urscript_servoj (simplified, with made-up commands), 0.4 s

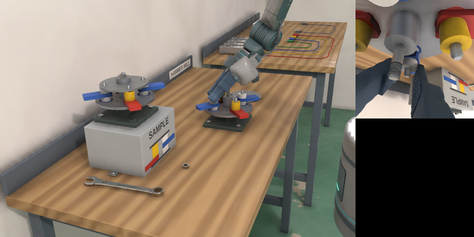R joints 30 33 121 84 37 -130, 563 -135 100, 55 38 -74, -46 88 11, 23. Torso joints 180. Camera 174 982 530, 39 -84 -39, -91 -40 -4
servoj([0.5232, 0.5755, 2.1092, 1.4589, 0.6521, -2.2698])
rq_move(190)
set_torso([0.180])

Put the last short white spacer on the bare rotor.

servoj([0.5202, 0.5732, 2.1162, 1.4818, 0.6431, -2.2870])
rq_move(153)
